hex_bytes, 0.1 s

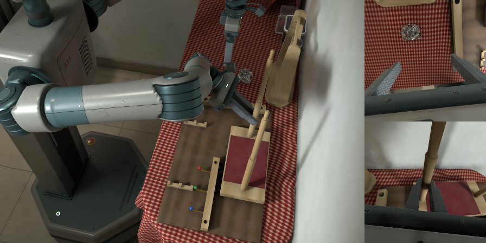R 235 974 733, 73 60 -32, -40 0 -92, 19. L 173 937 1018, 0 100 0, -21 0 -98, 128. Base. Camera 1113, 0 80 59, 100 0 0

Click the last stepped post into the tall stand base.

8017FE805800800800FFB800800800800800800000800800800
